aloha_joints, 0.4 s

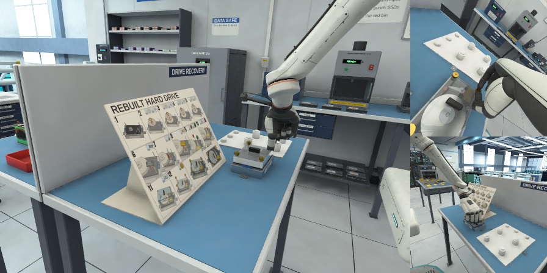R joints 11 19 125 -75 51 111, 510 -222 54, 1 -3 -100, 6 -100 3, 0, tips 24 50 154, 26 82 155, 9 62 100, -14 57 88, -30 57 80. Torso joints 590. Base. Camera 341 657 369, 43 -85 -31, -88 -47 4
[0.194, 0.324, 2.182, -1.309, 0.885, 1.941, 0.00, 0.024, 0.050, 0.154, 0.026, 0.082, 0.155, 0.009, 0.062, 0.100, -0.014, 0.057, 0.088, -0.030, 0.057, 0.080, 0.590, 0.000, 0.000, 0.000]

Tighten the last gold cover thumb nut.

[0.194, 0.575, 1.769, -1.007, 1.518, 2.038, 0.00, 0.027, 0.068, 0.145, 0.030, 0.065, 0.147, 0.009, 0.062, 0.093, -0.015, 0.058, 0.082, -0.030, 0.058, 0.076, 0.590, 0.000, 0.000, 0.000]
